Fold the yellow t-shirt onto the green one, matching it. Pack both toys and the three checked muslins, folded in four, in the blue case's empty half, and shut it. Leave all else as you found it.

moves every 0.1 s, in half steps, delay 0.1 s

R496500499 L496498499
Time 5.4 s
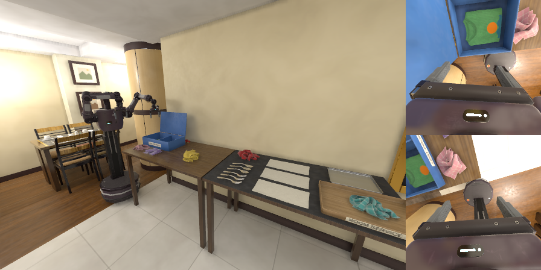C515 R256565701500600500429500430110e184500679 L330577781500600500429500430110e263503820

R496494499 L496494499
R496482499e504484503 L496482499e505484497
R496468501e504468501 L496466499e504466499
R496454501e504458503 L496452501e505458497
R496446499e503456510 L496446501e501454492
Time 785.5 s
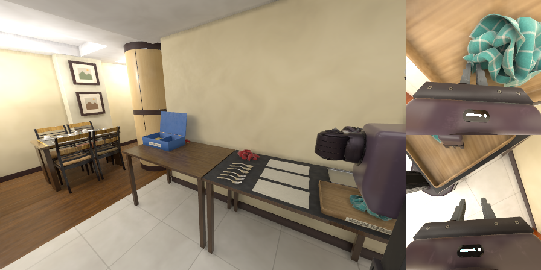C515 R773626384493599512585500552037e784545304 L741661419495600498458500591011e681558437

L496504497
hold
hold
L496504497500500500494
L496504497500500500494
L496504497498500500494
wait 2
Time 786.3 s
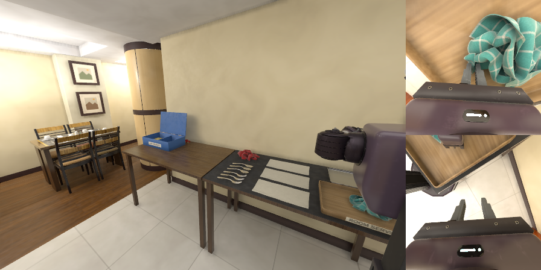C515 R773626384493599512585500552037e784545304 L741661419495600498458500591003e681558437

hold
hold
hold
hold
hold
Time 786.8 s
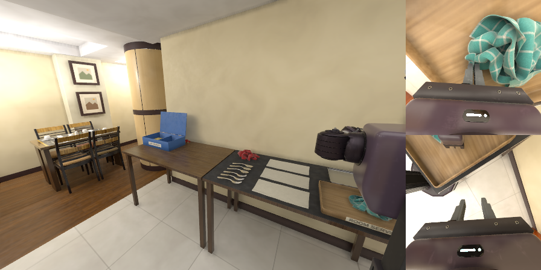C515 R773626384493599512585500552037e784545304 L741661419495600498458500591003e680558437

hold
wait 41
L494488499
L494472499
L494464501
L492462503500496500500
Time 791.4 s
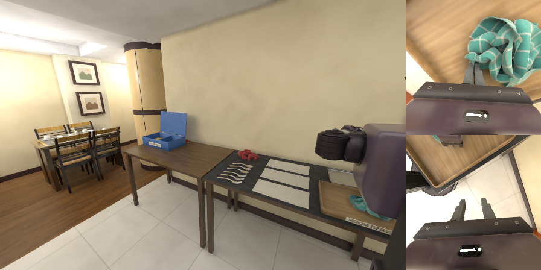C515 R773626384492599512585500552037e784545304 L741658419495600498458500591003e679555439

R492498501 L488460511500484500500
R488498502 L483460518500472500500
R487498504 L481460522500466502500
R487500504500500500503 L481460522500464502500e483476518
R486500502 L481460520498464500500e479466519
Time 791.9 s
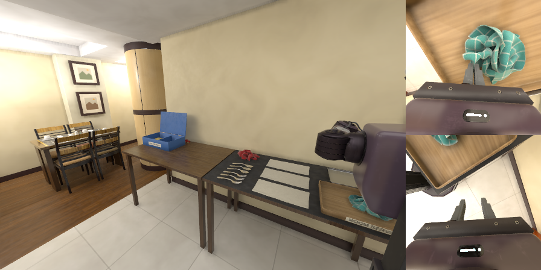C515 R771626385493599512585500552037e784544305 L738647423495600496439500579003e674549445

R486498500 L481460520500466500500e479466517
R486498502 L481460520500466502500e485466510
R485500504 L479462519498464502500e480464511
R479502505498500498500 L477468519498466500500
R469504508498502498500 L477474521498468500500
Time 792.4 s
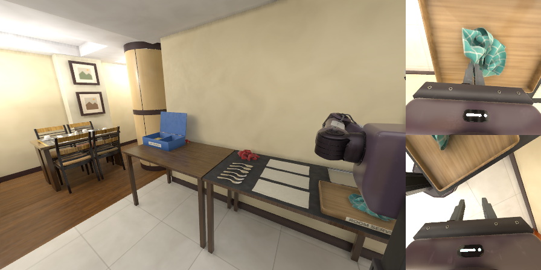C515 R768627386493599512585500552040e785543307 L733636429496600494416500554003e667540451

R464506509 L475478521498466502500e476486515
R466506510498502500500 L475480521498466502500e476480513
R467504508498502500500 L475480519500468500500e474486515
R467506508498502498500 L475478519500468500500e472492516
R465506507498502498500 L475478521498466502500e472490514
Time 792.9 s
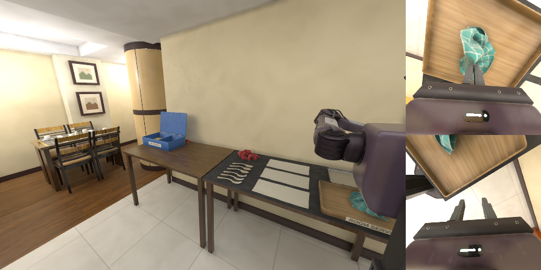C515 R759629388494599510586500550040e786541315 L727631435499600492403501525003e658536456

R464504509498502500500 L475480521498466502500e472480510
R466506510498502500500 L475480519498466500500e472486510
R467506508498502498500 L475478519498468500500e468494514
R465506507498502498500 L475478521498468500500
R467506508 L477480519498468500500
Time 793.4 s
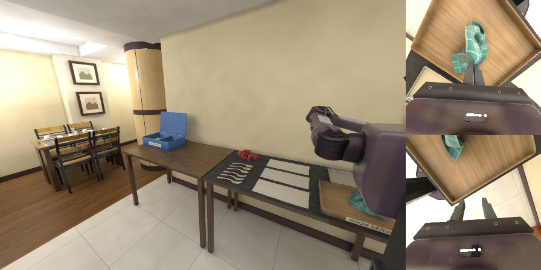C515 R750631391496600508588500548040e787538326 L721625440501599490400500492003e649533460

R479502505500502500500 L486488512500480502500
L494496503
hold
hold
hold
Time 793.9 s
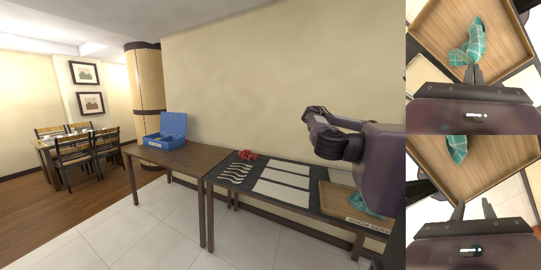C515 R747631392496600508588500547040e787538328 L719623443501599490402499480003e647533460

L496498499
L496498499500500498500
R484506512502504500503
R459520537508516503500
R438530556513524506506e496506572
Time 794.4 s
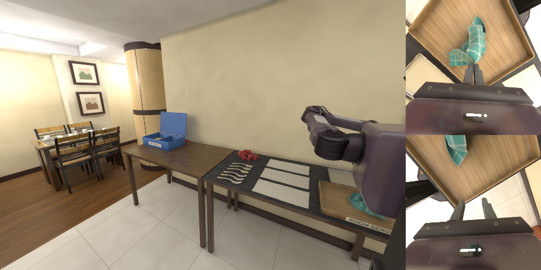C515 R745633394496599509589500545040e787539334 L719623443502599490402500480003e646533461

R431532563515526506500
R443524551512522504500
R471510522506512503500
R492500503
hold
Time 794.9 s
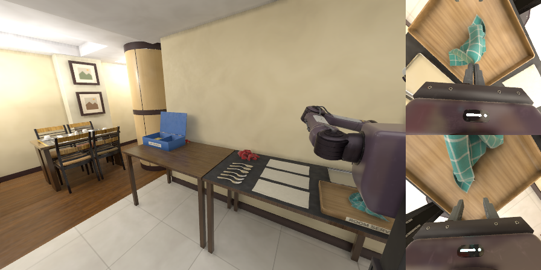C515 R732639407494598519596500528046e786541347 L718623443502599490402500480003e646533461

hold
R498500500
hold
hold
hold
